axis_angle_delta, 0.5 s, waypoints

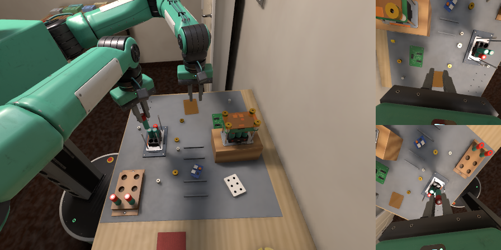R 449 54 196, 1 0 -100, -53 -85 0, 17. L 586 205 168, -1 0 -100, -97 -26 1, 23. Base. Camera 707 -286 592, -21 63 -75, 97 24 -7

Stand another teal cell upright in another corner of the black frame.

right position: 0.6 1.9 -4.0; rotation: 0.20 -0.04 0.98 2.5; gripper: 0.0
left position: 0.0 0.0 0.0; rotation: 0.06 -0.79 0.61 0.4
base: 0.0 0.0 0.0
